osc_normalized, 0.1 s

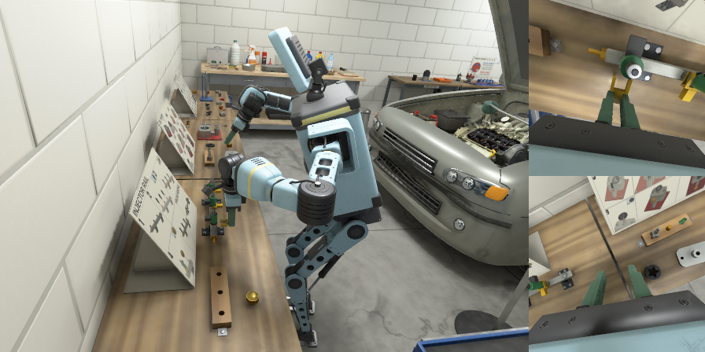R 452 -62 196, 50 1 -87, 2 -100 0, 40. L 355 395 82, -2 0 -100, 25 -97 0, 13. Base. Camera 224 1305 729, 3 -89 -45, -99 -8 8

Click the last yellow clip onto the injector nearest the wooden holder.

[0.000, 0.000, 0.000, 0.000, 0.000, 0.000, 0.28, 0.000, 0.000, -0.003, 0.000, 0.000, 0.000, 1.00, 0.000, 0.000, 0.000]
